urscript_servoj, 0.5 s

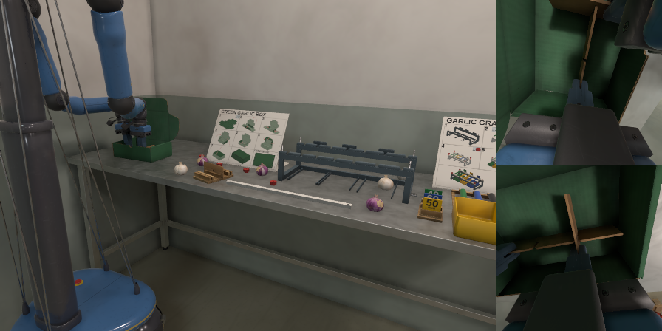R joints -33 9 80 -1 -88 33, 435 6 50, 4 0 -100, 0 -100 0, 2. L joints -8 5 84 10 -89 -82, 463 122 49, 0 -17 -99, -100 0 0, 2. Torso joints 821. Base. Camera -815 -1167 435, 87 41 -27, 43 -90 1
servoj([-0.5682, 0.1602, 1.4011, -0.0202, -1.5280, 0.5674]) # right
rq_move(250) # right
servoj([-0.1440, 0.0928, 1.4732, 0.1697, -1.5447, -1.4313]) # left
rq_move(250) # left
set_torso([0.821])
set_base([0.000, 0.000, 0.0000])

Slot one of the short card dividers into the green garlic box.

servoj([-0.5674, 0.1622, 1.3925, -0.0187, -1.5232, 0.5662]) # right
rq_move(255) # right
servoj([-0.1449, 0.0926, 1.4739, 0.1681, -1.5451, -1.4267]) # left
rq_move(254) # left
set_base([0.000, 0.000, 0.0004])
